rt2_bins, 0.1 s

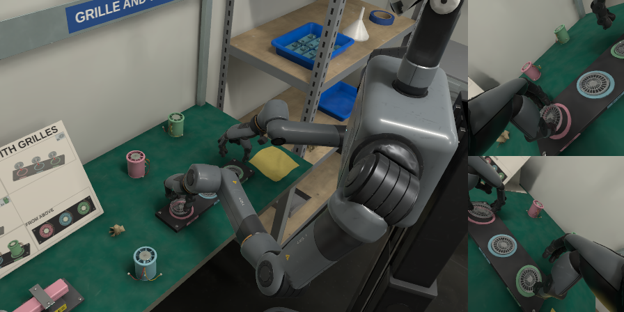R 426 -275 95, 1 0 -100, 99 -12 1, 53, tips 17 12 123, 27 82 125, 6 82 124, -13 40 67. L 529 -60 51, 2 -1 -100, -84 55 -2, 39, tips 15 -19 123, 26 -72 124, 6 -77 125, -14 -43 57. Camera 221 815 1042, 14 -75 -65, -96 -27 10

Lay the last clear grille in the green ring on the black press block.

0 128 128 128 128 128 128 113 128 128 128 128 128 128 128 128 128 128 128 128 128 127 125 128 128 128 191 128 128 128 128 128 128 128 128 128 128 128 128
